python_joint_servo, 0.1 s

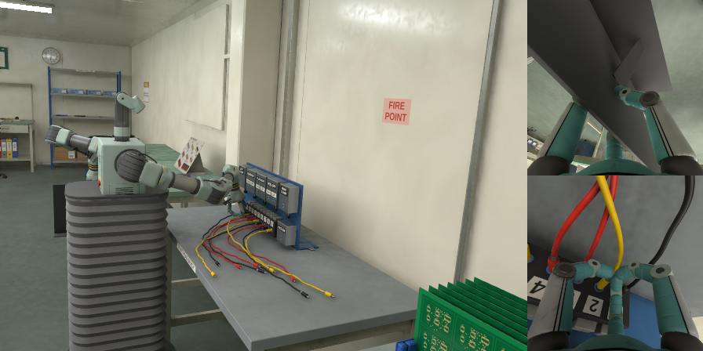R joints 69 -3 -68 65 85 -114 6, 602 65 41, 27 0 -96, -2 100 0, 1, tips 0 -11 132, 6 6 132, -4 4 133. L joints 78 147 -107 112 -122 67 -136, -65 677 51, -2 25 -97, 3 -97 -25, 0, tips 0 7 146, 5 -6 146, -4 -6 145. Torso joints 375. Base. Camera -171 -1944 650, 40 90 -18, 92 -39 6
right.servo_j([1.208, -0.053, -1.182, 1.143, 1.480, -1.983, 0.105])
right.gripper.move(0.001)
right.move_thumb(0.000, -0.011, 0.132)
right.move_index(0.006, 0.006, 0.132)
right.move_middle(-0.004, 0.004, 0.133)
left.servo_j([1.360, 2.564, -1.864, 1.958, -2.135, 1.172, -2.365])
left.gripper.move(0.000)
left.move_thumb(0.000, 0.007, 0.146)
left.move_index(0.005, -0.006, 0.146)
left.move_middle(-0.004, -0.006, 0.145)
torso.move(0.375)
base.move(0.000, 0.000, 0.000)

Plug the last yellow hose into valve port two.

right.servo_j([1.173, -0.005, -1.229, 1.296, 1.324, -1.935, 0.175])
right.gripper.move(0.013)
right.move_thumb(0.000, 0.006, 0.119)
right.move_index(-0.015, -0.008, 0.109)
right.move_middle(0.018, -0.011, 0.108)
left.servo_j([1.353, 2.567, -1.855, 1.965, -2.135, 1.176, -2.362])
left.gripper.move(0.058)
left.move_thumb(0.000, -0.031, 0.114)
left.move_index(-0.035, 0.020, 0.097)
left.move_middle(0.034, 0.020, 0.099)
